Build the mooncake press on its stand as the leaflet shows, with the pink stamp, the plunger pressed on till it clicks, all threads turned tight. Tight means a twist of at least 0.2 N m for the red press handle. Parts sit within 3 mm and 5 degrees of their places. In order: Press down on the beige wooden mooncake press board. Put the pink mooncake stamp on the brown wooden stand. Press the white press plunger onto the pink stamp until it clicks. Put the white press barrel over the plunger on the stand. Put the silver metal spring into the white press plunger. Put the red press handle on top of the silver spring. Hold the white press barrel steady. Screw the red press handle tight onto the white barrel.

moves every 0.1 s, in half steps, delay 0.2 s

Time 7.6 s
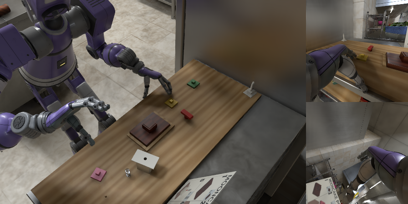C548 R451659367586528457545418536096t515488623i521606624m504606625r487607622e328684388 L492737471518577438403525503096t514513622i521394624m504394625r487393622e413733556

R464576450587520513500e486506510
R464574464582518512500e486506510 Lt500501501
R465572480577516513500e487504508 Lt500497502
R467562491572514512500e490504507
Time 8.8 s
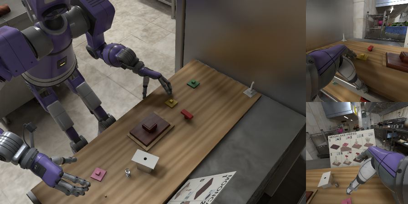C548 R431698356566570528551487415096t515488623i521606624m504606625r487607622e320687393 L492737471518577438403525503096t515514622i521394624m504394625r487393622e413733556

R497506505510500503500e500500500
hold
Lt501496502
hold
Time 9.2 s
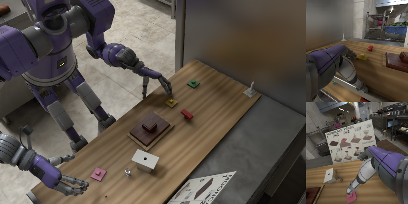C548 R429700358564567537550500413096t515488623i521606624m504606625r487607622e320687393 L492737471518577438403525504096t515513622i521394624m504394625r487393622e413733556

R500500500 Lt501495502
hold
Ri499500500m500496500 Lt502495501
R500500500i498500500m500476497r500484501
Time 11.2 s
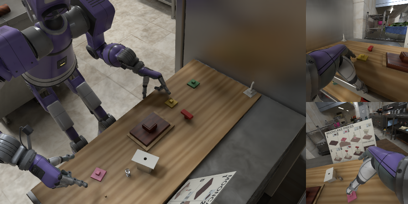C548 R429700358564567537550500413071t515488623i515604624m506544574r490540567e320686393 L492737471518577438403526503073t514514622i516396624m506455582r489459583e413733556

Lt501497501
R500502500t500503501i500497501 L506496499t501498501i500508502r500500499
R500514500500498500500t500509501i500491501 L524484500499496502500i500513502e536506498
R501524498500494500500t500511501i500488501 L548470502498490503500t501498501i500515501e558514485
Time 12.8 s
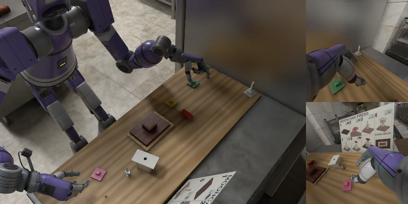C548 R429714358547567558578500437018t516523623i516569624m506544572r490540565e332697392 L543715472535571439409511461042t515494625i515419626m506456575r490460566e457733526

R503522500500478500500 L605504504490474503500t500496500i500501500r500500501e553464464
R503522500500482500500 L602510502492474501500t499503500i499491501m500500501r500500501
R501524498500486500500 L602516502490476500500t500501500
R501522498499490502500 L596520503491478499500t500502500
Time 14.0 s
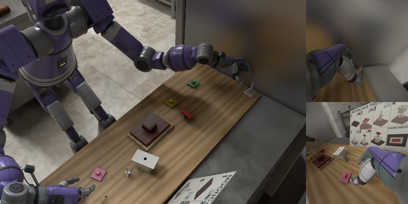C548 R429722358531567567591500458032t515514624i515579625m506544574r490540566e344700390 L590719473553564445428500430034t515487624i515420625m506456574r490460566e480715508

R517520534t500506500 L500500500
R518524537501500498500t500504500i500495500
R518528540t500504500i500496500
R518530537i500496500
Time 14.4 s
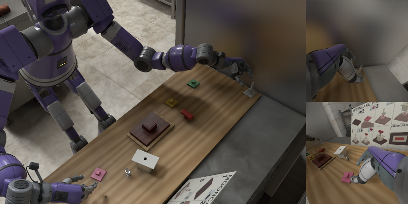C548 R431725362531567567591500458024t515520624i515575625m506544574r490540566e342702391 L590719473553564445428500430034t515487624i515420625m506456574r490460566e480715508

R514528532t500504500i500496500
R513526527t500504500i500496500
R509520519t500504500i500496500
R506514512t500504500i500496500
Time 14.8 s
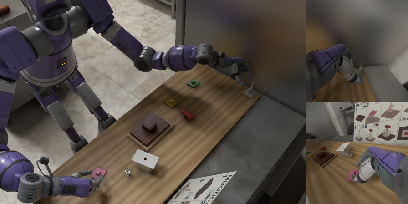C548 R435731370532567567591500458018t515524624i515571625m506544574r490540566e341706394 L590719473553564445428500430034t515487624i515420625m506456574r490460566e480715508

R501508506t500504500i500496500
R500504503t500504500i500496500
R500502500t500504500i500495500
Rt500504500i500495500
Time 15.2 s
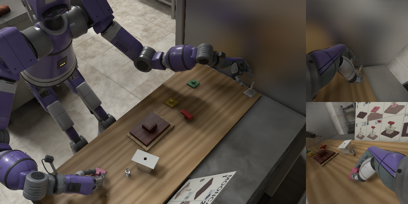C548 R436734373532567567591500458011t515529624i515566625m506544574r490540566e341708396 L590719473553564445428500430034t515487624i515420625m506456574r490460566e480715508

Rt499504500i500495500
Rt499504500i500495500
Rt499502500i500499500
Rt500504498i501495498m500500499r500500499
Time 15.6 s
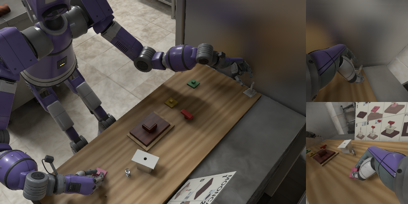C548 R436734373532567567591500458004t516533625i516561626m506544574r490540566e341708396 L590719473553564445428500430034t515487624i515420625m506456574r490460566e480715508

Rt500509497i502491497m500500497r500500497
Rt500507498i501493498
R500498500t499505499i500495499m500500497r500500497
R502484501m500500497r500500497
R507468507i501495498m500500497r500500497
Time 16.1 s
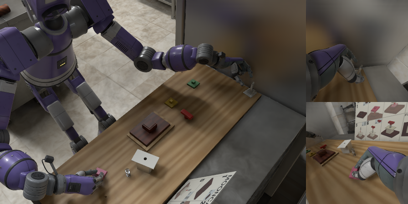C548 R436734373532567567591500458002t516534624i516559626m506544572r490540564e341708396 L590719473553564445428500430034t515487624i515420625m506456574r490460566e480715508

R525452527500504500500t501505498m500500497r500501498
R546446550500508500500
R561452566500512500500t501506498m500500497r500501499e506494495
R568460573500514500500t501507498i501493498r500501498
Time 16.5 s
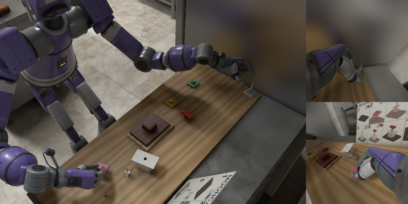C548 R440727377533567567590500456003t515534624i516559625m506544568r490541560e341707395 L590719473553564445428500430034t515487624i515420625m506456574r490460566e480715508

R572466578501516498500t501509498i501492498m500500497
R574470582501516498500t501510497i501491497m500500497r500501498
R573476580500514500500t501511497i501490497m500501498r500501498
R573480580500514500500t502512496i502488496m500501498
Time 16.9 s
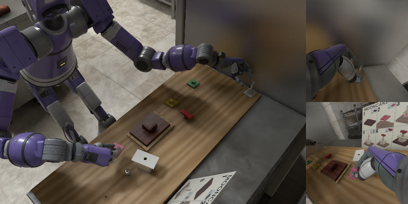C548 R455719392540567563585500447002t516534624i516559625m506544565r490542558e344707394 L590719473553564445428500430034t515487624i515420625m506456574r490460566e480715508

R575484584501516498500
R575488584501516498500r500501499
R572498581500516500500t501510497i502490496
R565508571498514499500t501509498i502491497
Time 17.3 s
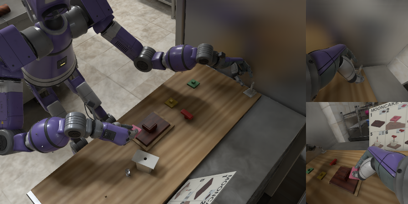C548 R471715409546567559578500438002t516535624i516559625m506545563r490543557e357712396 L590719473553564445428500430034t515487624i515420625m506456574r490460566e480715508

R544522549498510499500t501507498i501492497
R523530524t501506498i501493498
R507522507500502500500t500505498i500495498
Rt500505499i500496499m500499502r500499501
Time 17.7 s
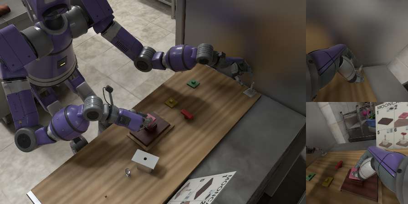C548 R483717422551567554573499432003t516534624i516559625m506545563r490544556e372719404 L590719473553564445428500430034t515487624i515420625m506456574r490460566e480715508

Rr500499502
Rt501505499m500499502
R498502499500502500500 L501502498t500496500i500503500
R500506497503504500500 L507510500t500494500i500505500
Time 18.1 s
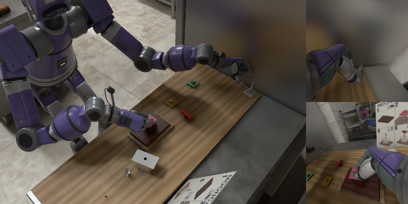C548 R483719422552567554573499431003t516534624i516560625m506544564r490543557e372720406 L590719473553564445428500430034t515487624i515420625m506456574r490460566e480715508

R500512497503504500500 L513522499500502500500i500505500
R500516497 L518532498500504500500t500496500i500505500
R500516500 L521538498500506500500t500496500i500505500
R500514500 L520540500500506500500t500496500i500505500
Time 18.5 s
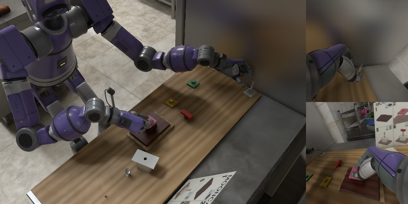C548 R483721422553566554571500430002t516534624i516560625m506544565r490543558e372721407 L592723473553564445428500431027t515482624i515424625m506456574r490460566e481714508

R500512500 L518540498500504500500t500496500i500505500
L514536498t500496500i500505500
L511528498t500496500i500505500
Rt500506498i501494498 L508522499t500496500i500505500
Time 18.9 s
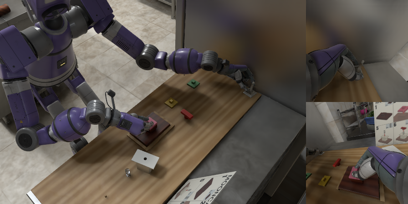C548 R483723422553566554571500430003t516534624i516559625m506544565r490543558e371722408 L596731472551564443425500434019t515477625i515430625m506456574r490460566e483712508

Rt500508498i501492498 L506514499t500495500i500505500
Rt500509497i501491497m500501499r500500499 L503508500t499495500i500506500
Rt500511497i501490497 Lt499495500i500506500
Rt501512496i502489496m500501498r500501498 L500502500t500499500i500502500
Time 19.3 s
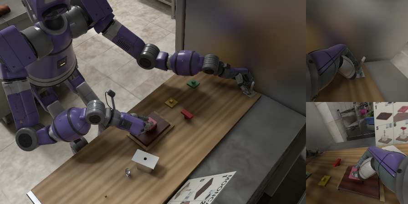C548 R483723422553566554571500430002t516534624i516559625m506544565r490543558e371722408 L598735472551564443425500434011t515472625i515436626m506456574r490460566e484711508

Lt501494498i501506498m500500499r500500499
Lt501489496i502510496m500500497r500500497
Lt501486496i502513496
R500502500 Li502512496m500500497r500500497
Li502513496m500500497r500500497
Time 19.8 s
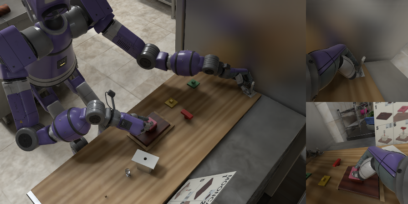C548 R483723422553566554571500430002t517534624i516558625m507545563r490544556e371722408 L598735472551564443425500434008t515471624i516438625m506456572r490460564e484711508

Lm500500497
Lm500500497r500500497
Rt500509497i501492497 L500498500t501485496i502515495m500500497
Rt500503499i500497499 L500488500t502481494i503519493m500500497r500499497
R500500500t500499500i500501500 L497472498500502500500t502480494m500500497
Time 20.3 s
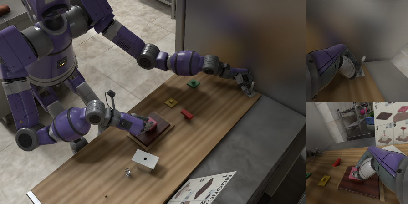C548 R483723422553566553571500430002t517534624i516558625m507545563r490544556e371722408 L598735472551564443425500434008t515470624i516439625m506456568r490460560e484711508

Rt500499500i500501500 L480456490500508500500m500500497r500499498
Rt500498500i500502500 L458452483500516500500i503520493r500499498
Rt500498500i500503500 L435456473500524500500
R498498499t500494500i500507500m500500502r500499502 L421464466500532500500e470540535
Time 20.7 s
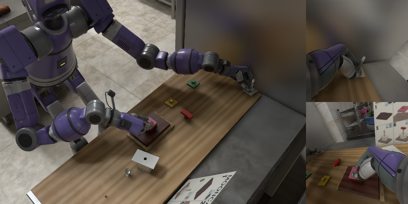C548 R483723422553566554571500430005t517533624i516560625m507545563r490544556e371722408 L596730471549564442424500435008t515470624i516439625m506456564r490459557e483712508

R495490494t499487500i499514500m500501504r500499505 L412472462500536500500e469538539
R488480486501502498500t499483500i499518500m500500505r500499505 L414478463499536502500
R476472475501506498500t499483500i499517500m500500506r500499505 L414480463499536502500
R467470467501514498500t499483500i500516500m500499505r500499505 L412482462500536500500
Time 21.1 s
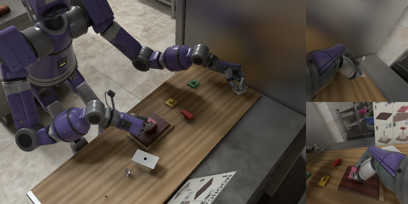C548 R483723421553566553571500430015t516526624i516567625m507545565r490543558e370722407 L580722464537564433412500452007t515470624i515439626m507456563r490458556e476720514

R467476467501524498500t499483500i500516500m500499505r500498504 L410482460500536500500
R473486473501532498500t500482500i500516500m500499504r500499503 L412484462499536502500
R477494476502536497500t500488500i500511500 L412486462499536502500
R480496480502538497500e491520526 L413488460499536502500
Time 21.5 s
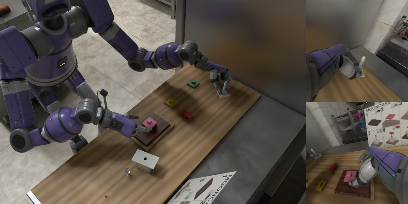C548 R477717415559565548564500423048t515504624i515590625m507544572r490541564e366721406 L560718456519564426403500475007t515470624i515439626m507456563r490458556e471725520

R480498480502538497500i500501500e495520528 L410488458500538500500
R480500480502536497500 L411488459500536500500
R480502480501536498500 L413490460500536503500
R481502479500538497500 L411490459500536503500
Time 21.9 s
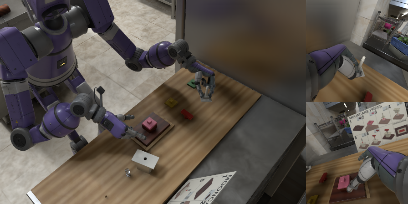C548 R472716410571563532540500409065t515492624i515601625m507544574r490540566e363726411 L541715448499564423400500501007t515470624i515439626m507456563r490458556e467728523

R482502480501538496500 L411490459499536502500
R483504483501538496500 L413492460499536502500
R481504482500538497500e517516532 L411494459500536500500
R482504480500538497500e517512527 L411494459500534500500
